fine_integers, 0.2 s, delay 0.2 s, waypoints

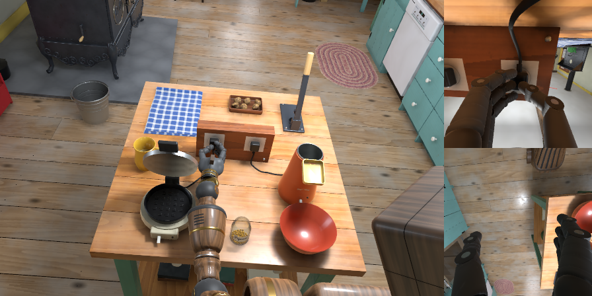R 434 -370 320, 0 0 -100, 0 100 0, 126, tips 0 -75 145, 23 74 147, 0 74 147, -23 74 147. L 828 330 101, 99 -5 -10, 5 100 5, 3, tips 0 9 144, 23 -11 147, 0 -11 147, -23 -6 145. Camera -121 341 1054, 71 -3 -71, 4 -100 8
43419,-37024,32041,-2,31399,-4,12610,0,-7530,14509,2303,7362,14674,0,7362,14675,-2303,7362,14674,82785,33036,10105,829,16717,7,278,0,941,14387,2303,-1079,14660,0,-1108,14700,-2303,-596,14535

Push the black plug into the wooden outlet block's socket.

43619,-37017,32041,-10,31415,3,12610,0,-7528,14510,2303,7361,14675,0,7360,14675,-2303,7360,14675,81978,33206,10105,865,16792,51,1366,0,1800,14678,2303,-1115,14674,0,-1118,14717,-2303,-1490,14851
